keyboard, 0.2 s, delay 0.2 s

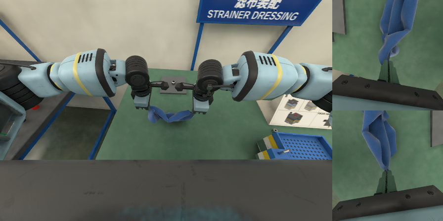R 130 413 293, 1 99 11, 10 -11 99, 2. L -87 412 315, 1 99 12, -9 12 -99, 2. Base. Head 0 54. Camera 568, 0 81 58, 100 0 0

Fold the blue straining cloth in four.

R> a2 f19 s19 L> a2 f19 s19 l1
